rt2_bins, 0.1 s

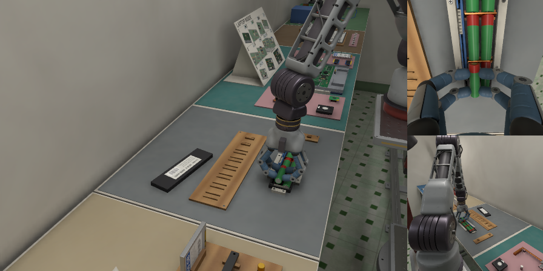R 593 425 23, 0 0 -100, -100 -1 0, 12, tips 19 -15 130, 18 14 131, -18 13 131, -18 -15 131. Base. Camera 459 1222 583, 36 -80 -49, -91 -41 0

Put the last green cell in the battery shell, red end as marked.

0 128 128 127 128 128 128 255 128 128 128 128 128 128 128 128 128 128 128 128 128 128 128
